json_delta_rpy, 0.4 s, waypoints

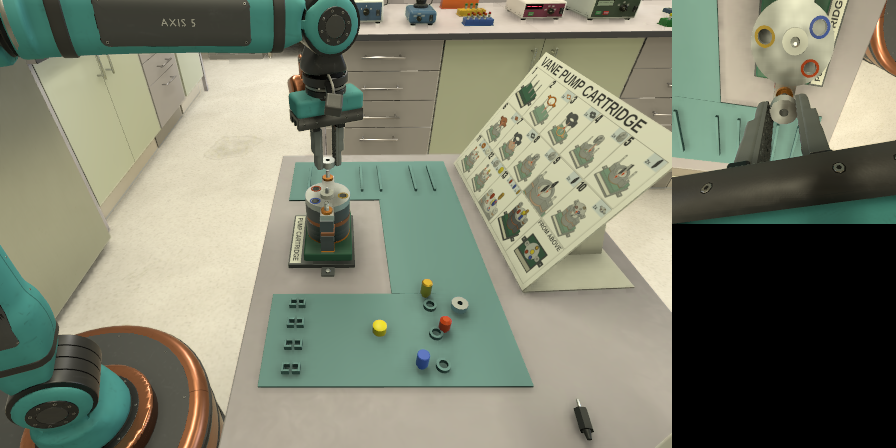R 587 211 145, 0 0 -100, -92 -38 0, 23. Camera 609 -406 496, -1 78 -63, 100 0 -1

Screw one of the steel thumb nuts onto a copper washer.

{"arm": {"position": {"x": -0.9, "y": 0.8, "z": -13.7}, "grip": 0.15}}
